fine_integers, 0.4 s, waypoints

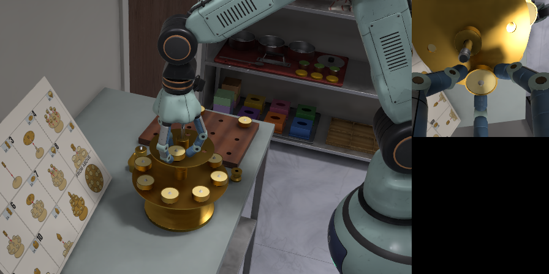R 435 -13 202, -1 0 -100, -55 84 1, 37, tips 0 -26 147, 24 13 147, -22 13 146. Base. Camera 394 942 901, -2 -82 -57, -100 -2 6
43521,-1316,20236,8944,-30047,-74,3703,0,-2618,14655,2417,1328,14668,-2213,1324,14631,0,0,0

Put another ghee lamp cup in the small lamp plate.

43453,-1947,23998,8944,-30047,-75,5458,0,-3518,14655,3122,1776,14657,-3013,1724,14631,-29,28,-1
